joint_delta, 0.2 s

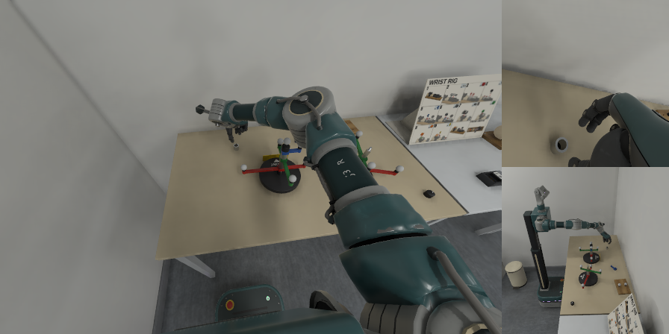R joints 91 5 -120 53 -112 64 -86, 728 -24 94, 1 -1 -100, 85 -52 1, 42, tips 15 18 124, 24 76 125, 7 75 125, -10 40 66, -21 39 60. Torso joints 793. Base. Head -8 52. Camera 130 -12 628, 61 -8 -79, -14 -99 0

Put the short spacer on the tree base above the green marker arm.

R491496497491496492505500t500500500m500500500r500500500l500501499 B500500500 E500500
